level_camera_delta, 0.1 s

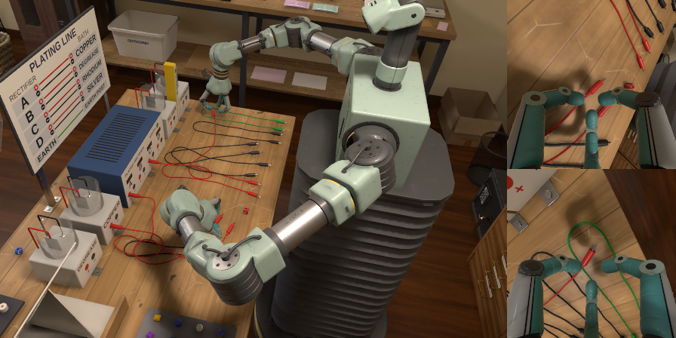R -93 960 1333, -10 99 -3, 96 10 25, 31, tips 0 -24 133, 20 12 133, -20 12 133. L -67 959 772, 29 81 51, 40 -59 71, 23, tips 0 19 132, 17 -10 133, -17 -10 132. Base. Camera 1829, 4 69 72, 100 -6 0

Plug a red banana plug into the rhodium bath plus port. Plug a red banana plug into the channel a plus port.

R491521506500500500499t500500500i500500500m500500500 L500500501500499500500t500500501i501500500m500500500 B500500500
